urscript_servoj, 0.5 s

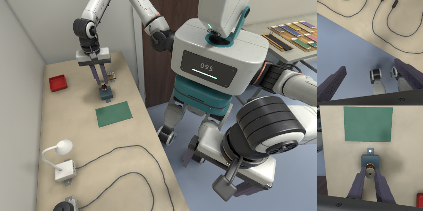R joints 15 133 -23 123 -55 67 147, 294 -433 97, 0 1 -100, 70 -71 0, 23. L joints 121 29 -98 80 -64 102 -128, 485 151 215, 0 0 -100, 0 -100 0, 128. Torso joints 257. Base. Camera 658 76 654, -54 -29 -79, -51 86 4
servoj([0.2619, 2.3154, -0.4039, 2.1531, -0.9557, 1.1607, 2.5611]) # right
rq_move(208) # right
servoj([2.1152, 0.4977, -1.7114, 1.3998, -1.1198, 1.7731, -2.2270]) # left
rq_move(0) # left
set_torso([0.257])
set_base([0.000, 0.000, 0.0000])

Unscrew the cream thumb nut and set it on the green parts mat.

servoj([0.3233, 2.2216, -0.3850, 2.1497, -1.0260, 1.2587, 2.1300]) # right
rq_move(254) # right
servoj([2.1155, 0.4998, -1.7112, 1.4018, -1.1198, 1.7727, -2.2268]) # left
set_base([0.000, 0.000, 0.0004])
